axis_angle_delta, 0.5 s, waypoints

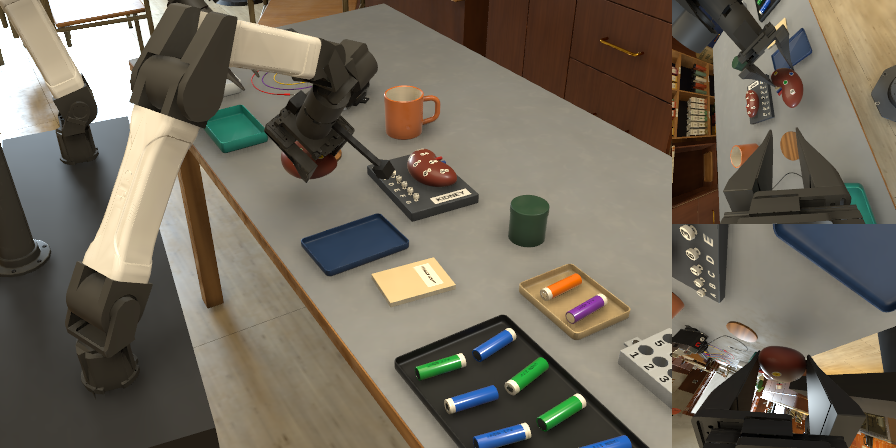R 439 24 90, -12 63 -77, -86 -45 -24, 61. L 368 181 199, 47 -55 -69, -82 3 -57, 31. Camera 133 -1031 720, 25 79 -56, 94 -33 -5

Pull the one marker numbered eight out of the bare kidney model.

right position: 2.7 -1.1 3.9; rotation: 0.33 -0.80 -0.50 11.2; gripper: 5.6
left position: 5.3 -8.4 -1.1; rotation: 0.98 -0.22 0.02 11.4; gripper: 3.1
